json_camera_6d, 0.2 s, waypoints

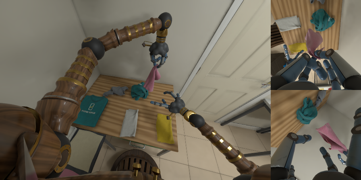R 249 61 772, -46 -46 76, 6 -87 -49, 50, tips 0 -35 179, 146 0 157, 0 35 179, -145 0 158. L 162 -197 717, 0 65 76, -43 -68 59, 5, tips 0 8 177, -26 0 114, -9 -17 179, -55 0 179. Base. Head 11 49. Camera 1672, 0 -65 -76
{"right": {"position": [0.249, 0.061, 0.772], "rotation": [-0.887, 0.184, -0.424, 0.057, -0.867, -0.495], "gripper": 0.050, "thumb": [0.000, -0.035, 0.179], "index": [0.146, 0.000, 0.157], "middle": [0.000, 0.035, 0.179], "ring": [-0.145, 0.000, 0.158]}, "left": {"position": [0.162, -0.197, 0.717], "rotation": [-0.903, 0.326, -0.280, -0.430, -0.682, 0.592], "gripper": 0.005, "thumb": [0.000, 0.008, 0.177], "index": [-0.026, 0.000, 0.114], "middle": [-0.009, -0.017, 0.179], "ring": [-0.055, 0.000, 0.179]}, "base": [0.000, 0.000, 0.000], "head": [0.184, 0.855]}

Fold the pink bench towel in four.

{"right": {"position": [0.252, 0.059, 0.777], "rotation": [-0.843, 0.085, -0.530, 0.173, -0.891, -0.419], "gripper": 0.050, "thumb": [0.000, -0.035, 0.179], "index": [0.146, 0.000, 0.157], "middle": [0.000, 0.035, 0.179], "ring": [-0.146, 0.000, 0.157]}, "left": {"position": [0.162, -0.196, 0.716], "rotation": [-0.934, 0.271, -0.235, -0.358, -0.705, 0.612], "gripper": 0.000, "thumb": [0.000, 0.001, 0.173], "index": [-0.026, 0.000, 0.114], "middle": [0.000, -0.006, 0.174], "ring": [-0.055, 0.000, 0.179]}, "base": [0.000, 0.000, 0.000], "head": [0.184, 0.855]}
